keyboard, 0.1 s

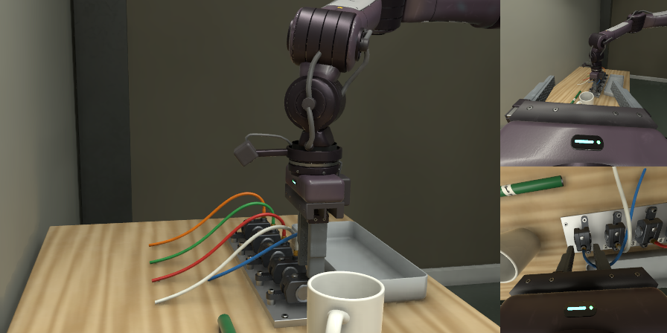R 82 265 736, 0 100 0, -17 0 99, 36. L 237 14 410, -60 7 80, 79 16 58, 110. Base. Camera 333, 0 19 98, 100 -1 0

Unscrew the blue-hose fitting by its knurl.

R> e2 x36
